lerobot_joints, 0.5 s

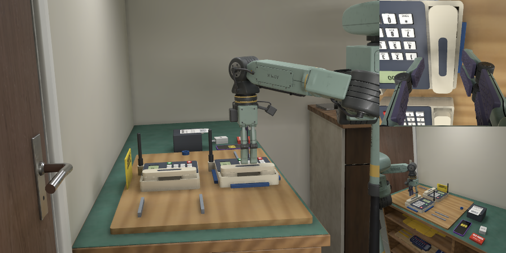R joints -79 101 72 130 70 96 126, 565 68 99, 0 -1 -100, -1 100 -1, 55. Torso joints 595. Base. Camera 745 1412 436, -1 -98 -18, -100 2 -5
{"j1.pos": -78.7, "j2.pos": 101.1, "j3.pos": 72.0, "j4.pos": 129.7, "j5.pos": 69.9, "j6.pos": 96.0, "j7.pos": 125.8, "grip.pos": 46, "t1.pos": 595.0, "forward.pos": 0.0, "left.pos": 0.0, "turn_left.pos": 0.0}

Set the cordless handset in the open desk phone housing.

{"j1.pos": -74.8, "j2.pos": 110.0, "j3.pos": 59.4, "j4.pos": 127.1, "j5.pos": 55.2, "j6.pos": 99.7, "j7.pos": 118.7, "grip.pos": 67, "t1.pos": 595.0, "forward.pos": 0.0, "left.pos": 0.0, "turn_left.pos": 0.0}
